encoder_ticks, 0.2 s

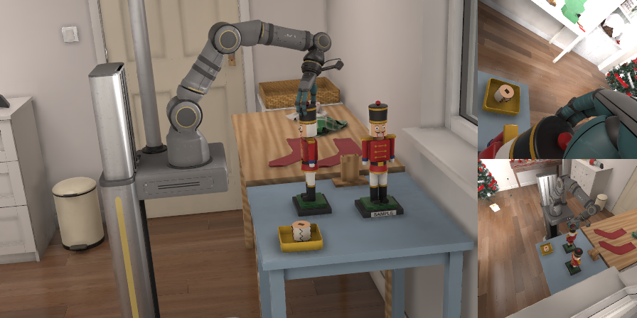R joints -8 27 5 80 -24 104 144, 448 2 338, 0 0 -100, -65 -76 0, 49, tips 11 8 104, 19 69 105, 4 71 105. Torso joints 580. Base. Camera 139 -1852 822, 4 95 -32, 99 -7 -8
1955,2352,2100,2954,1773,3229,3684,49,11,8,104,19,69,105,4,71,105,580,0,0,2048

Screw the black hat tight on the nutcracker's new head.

1955,2349,2101,2957,1773,3229,3681,34,12,18,104,18,63,105,4,68,105,581,0,0,2048
